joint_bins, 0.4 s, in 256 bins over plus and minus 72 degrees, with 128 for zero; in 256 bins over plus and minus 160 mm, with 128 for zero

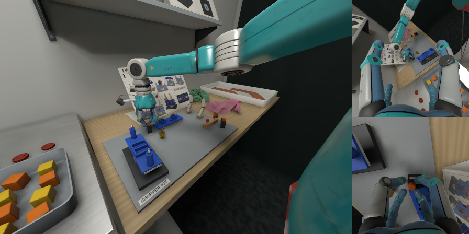R joints 60 39 -59 66 -108 84 -82, 549 -262 925, -2 1 -100, 47 -89 -2, 27, tips 0 -20 123, 20 0 123, 0 20 123, -20 0 123. L joints 51 42 -16 111 -75 77 -114, 419 93 1265, 1 -89 -46, -100 -1 0, 126, tips 0 73 123, 73 0 123, 0 -73 123, -73 0 123. Torso joints 559. Base. Head -42 28. Camera 144 -61 1181, 66 -59 -47, -67 -74 0

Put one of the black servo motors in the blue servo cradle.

128 128 128 127 128 128 127 31 128 133 128 122 128 128 128 122 129 133 128 128 128 128 128 128 128 128 128 255 128 128 128 128 128 128 128 128 128 128 128 128 128 128 128 128 128 128
